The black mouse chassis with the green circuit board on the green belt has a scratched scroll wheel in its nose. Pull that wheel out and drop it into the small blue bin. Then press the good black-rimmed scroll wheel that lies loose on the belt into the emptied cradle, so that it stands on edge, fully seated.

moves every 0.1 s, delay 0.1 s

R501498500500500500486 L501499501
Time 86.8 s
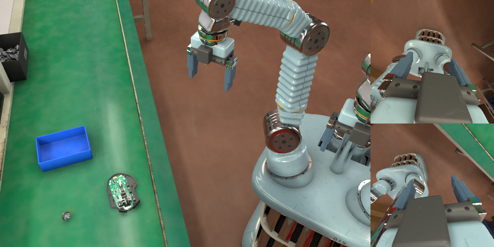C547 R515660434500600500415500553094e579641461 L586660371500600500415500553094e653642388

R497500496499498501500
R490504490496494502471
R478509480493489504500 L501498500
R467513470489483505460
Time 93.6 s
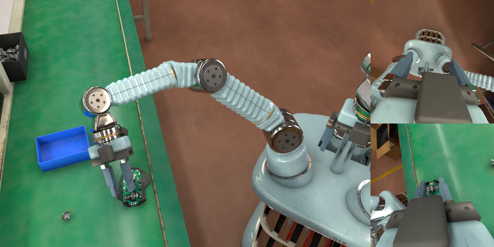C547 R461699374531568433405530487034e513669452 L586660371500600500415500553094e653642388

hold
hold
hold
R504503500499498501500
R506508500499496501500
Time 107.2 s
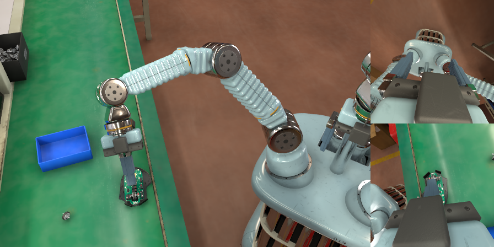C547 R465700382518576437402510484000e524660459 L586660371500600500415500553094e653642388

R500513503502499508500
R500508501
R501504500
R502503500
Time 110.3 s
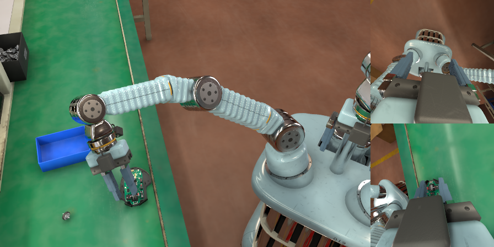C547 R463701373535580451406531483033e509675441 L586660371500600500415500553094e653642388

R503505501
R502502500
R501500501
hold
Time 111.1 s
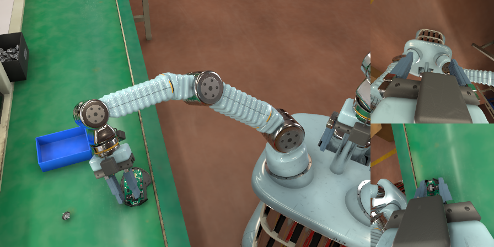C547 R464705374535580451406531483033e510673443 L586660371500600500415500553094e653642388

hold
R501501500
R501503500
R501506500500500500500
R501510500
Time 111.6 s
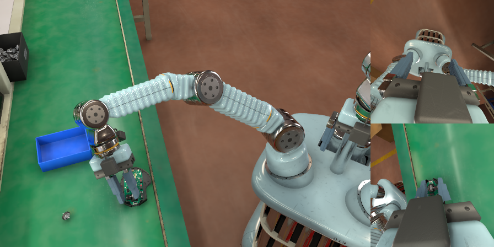C547 R464705374535580451406531483029e510673444 L586660372500600500415500553094e653642388

R501514500
R501515500
R501516500
hold
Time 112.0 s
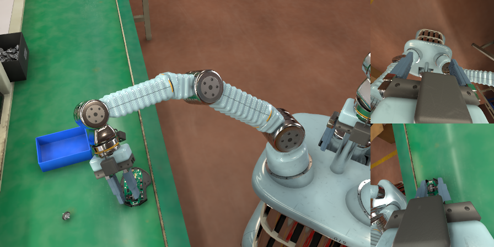C547 R464705374536579450407531482029e510674444 L587660372500600500415500553094e653642388

hold
R501515500502500501495
hold
hold
hold
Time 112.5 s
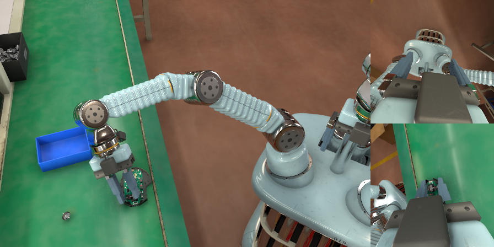C547 R464705374536578449407532483029e510674444 L587660372500600500415500553094e653642388

hold
hold
hold
R501515500502499502506
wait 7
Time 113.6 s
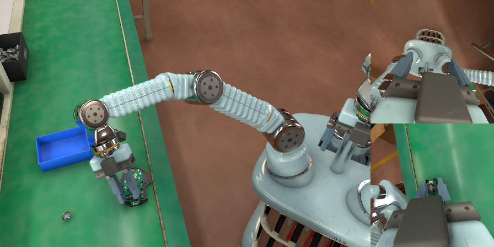C547 R464705374537578449407532482028e510674444 L587660372500600500415500553094e653642388

hold
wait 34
R499515500503500502490
hold
hold
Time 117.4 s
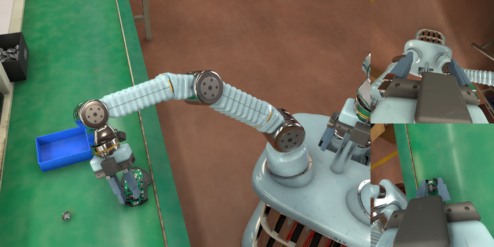C547 R465705374537578450407532482028e510674444 L587660372500600500415500553094e653642388

hold
hold
hold
hold
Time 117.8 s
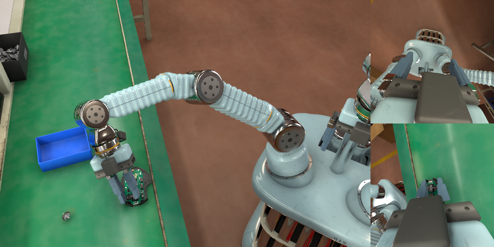C547 R464705374536579450407531482027e510674444 L587660372500600500415500553094e653642388

hold
hold
hold
hold
hold
hold
hold
hold
hold
hold
hold
hold
hold
hold
hold
hold
hold
hold
hold
hold
hold
hold
hold
hold
hold
hold
hold
hold
hold
hold
hold
hold
hold
R500515499502500500490
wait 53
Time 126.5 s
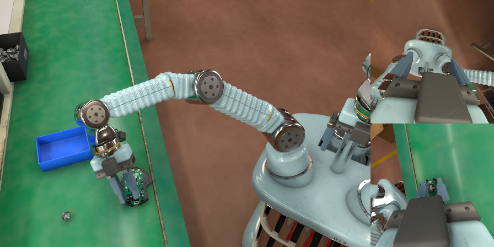C547 R465705374536579450407531482026e510674444 L587660372500600500415500553094e653642388

hold
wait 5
R500515499502500501476
R500515499
R500515499502501500500
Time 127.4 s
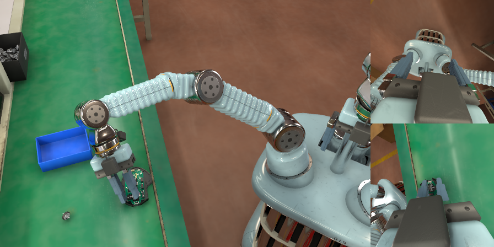C547 R464705374536579450407531481023e510673444 L587660372500600500415500553094e653642388

hold
hold
hold
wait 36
R500510499502500499510
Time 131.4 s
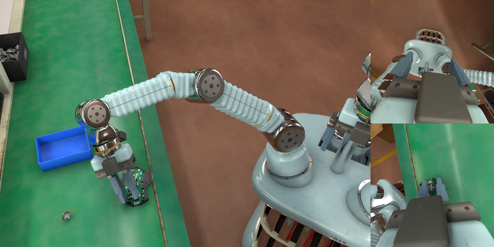C547 R464705374535579450406530482023e510673445 L587660372500600500415500553094e653642388

R500506500502500499503
R502500499502500500500
R503495499
R502494499
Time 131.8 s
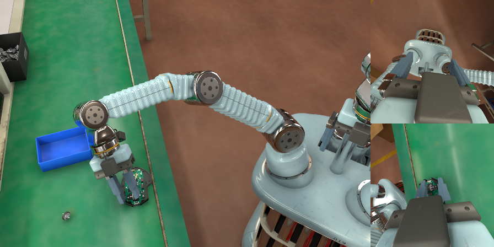C547 R464705374536579451407532482027e510674444 L586660371500600500415500553094e653642388

R501494499500500501505
R501493500
R501492501
R500490503503499503500
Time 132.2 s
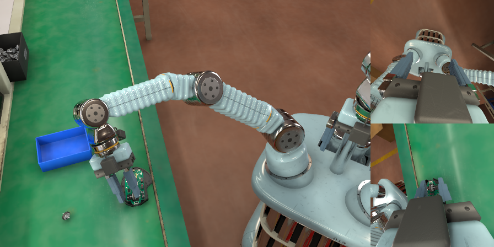C547 R464703374536580451407531482031e510673443 L586660371500600500415500553094e653642388

R500489506506498506500
R500489507508498508500
R499490508508498508500
R499492505506498506500
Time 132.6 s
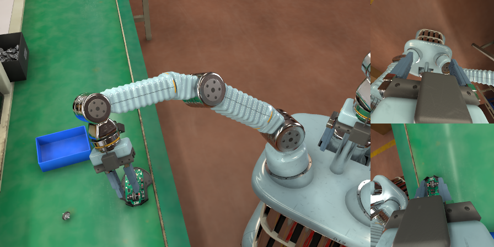C547 R464700376530586458405525483031e511673441 L586660371500600500415500553094e653642388

hold
hold
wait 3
R502499500
hold
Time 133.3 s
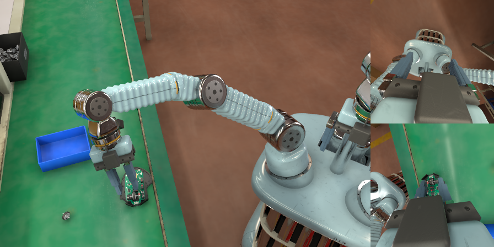C547 R463699377528588462404522482031e512672438 L586660371500600500415500553094e653642388

R501499500
hold
hold
hold
R504503501500501500490
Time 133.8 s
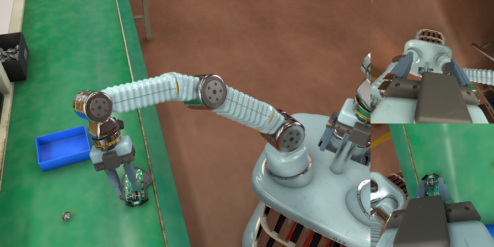C547 R463699377528588462404522482031e512672438 L586660371500600500415500553094e653642388

R507508501
R507511502
R505510501
R503507501
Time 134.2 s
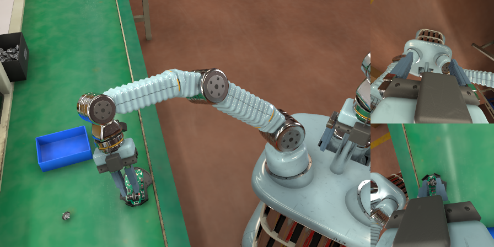C547 R465702377528588462404523483021e514670442 L586660371500600500415500553094e653642388

R502503500
hold
hold
R501499501500500500479
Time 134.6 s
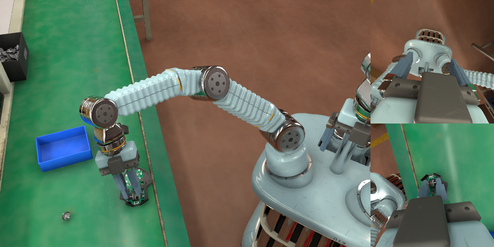C547 R465704377528588462404522483021e514669443 L586660371500600500415500553094e653642388

hold
hold
hold
hold
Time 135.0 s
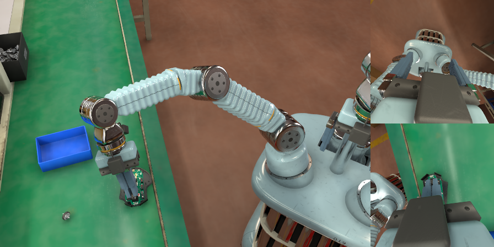C547 R465704377528588462404523483006e514669444 L586660371500600500415500553094e653642388

R501498500
R501496500
R500494499
R500492500
R499490500
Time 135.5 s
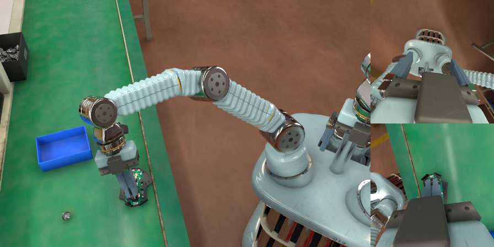C547 R465704377528588462404523483006e514669443 L586660371500600500415500553094e653642388

R499488500
R498487500
R499488500
R500491500
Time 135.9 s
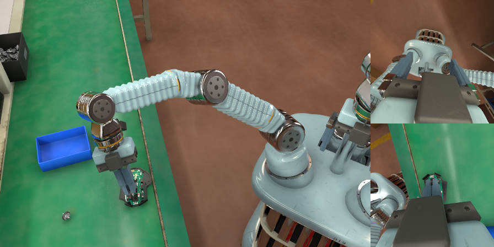C547 R464700377528588462404523483006e513671440 L586660371500600500415500553094e653642388

hold
hold
R501498500
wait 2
R497493507498503500500
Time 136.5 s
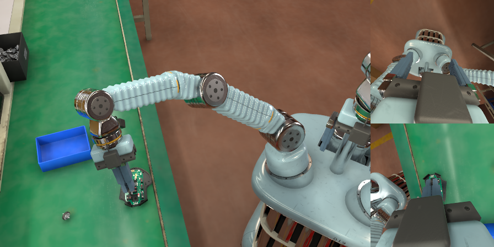C547 R464698377528588462404523483006e513671439 L586660371500600500415500553094e653642388

R491488514496507501500
R478485522493512503500
R468486526491517505500
R460490529490520506500
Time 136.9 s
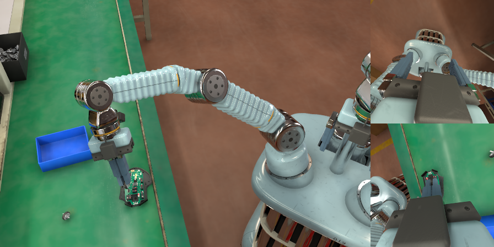C547 R460695381523587456403521490006e513670443 L586660372500600500415500553094e653642388

R458492530490522507500
R457495532490523508500
R459496533491523508500
R460496534491522509500e511492527
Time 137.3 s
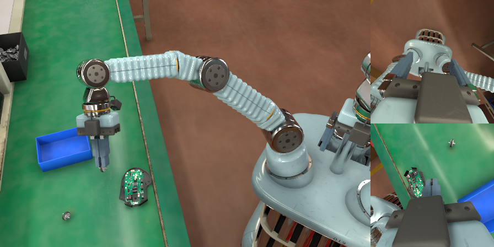C547 R444693392502581441402513515006e515667454 L586660371500600500415500553094e653642388

R459497534492522510500
R459499534492523510500
R462502533493522510500
R469507528495517508500
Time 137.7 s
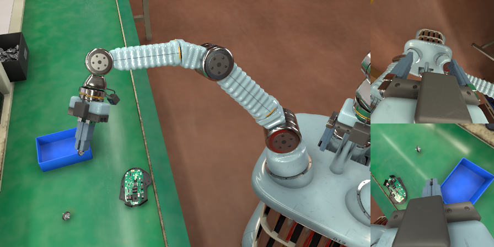C547 R428693405474573436409505542006e520664462 L586660372500600500415500553094e653642388

R478512521498511505500
R486514514499506503500
R491512509
R496506505
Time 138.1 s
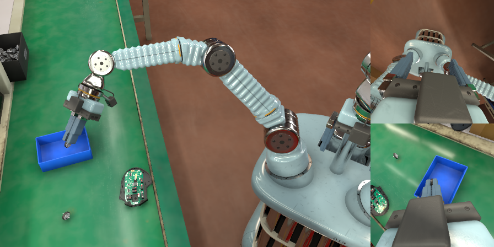C547 R418697414458567439418501557006e521663466 L586660371500600500415500553094e653642388

R499501502500500500517
hold
hold
hold
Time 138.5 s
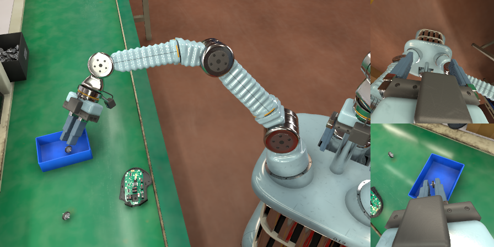C547 R416699416457567439418500558023e520664466 L586660371500600500415500553094e653642388

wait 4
R501497500
hold
hold
hold
R503491494
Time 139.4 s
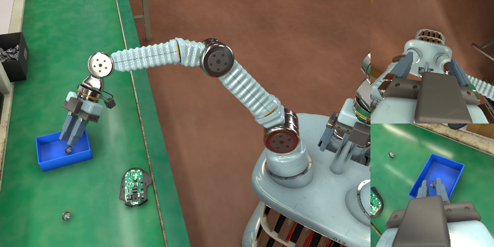C547 R416699416457567439418500557023e520664466 L586660371500600500415500553094e653642388

R505483486500499500500
R508477472
R511479462499499501500
R515486450499499501500
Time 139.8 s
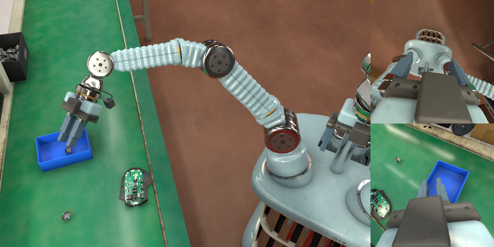C547 R418693408458567438418501557023e520664464 L586660371500600500415500553094e653642388

R517494445499499501500
R518500442499499501500
R518503443499499501500
R518505445499498501500
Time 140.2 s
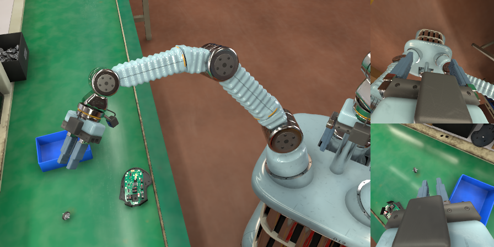C547 R424692387458565437417500556023e521662458 L586660371500600500415500553094e653642388

R515506451
R510509462499499500500
R505511474
R501513485
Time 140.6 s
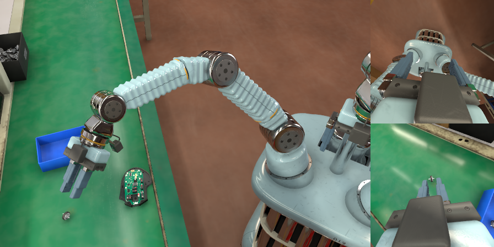C547 R429696370459565436416500554023e520662451 L586660371500600500415500553094e653642388

R499511491
R499506497
hold
hold
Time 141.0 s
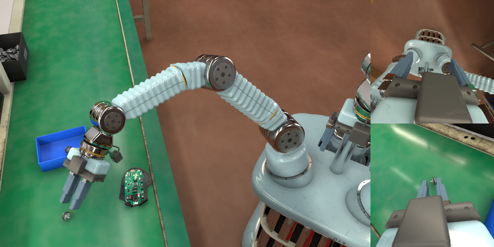C547 R428700366459565436416501554023e519664449 L586660371500600500415500553094e653642388

hold
R501498500
R499501499500501501494
R497508498
R496512497500502501500
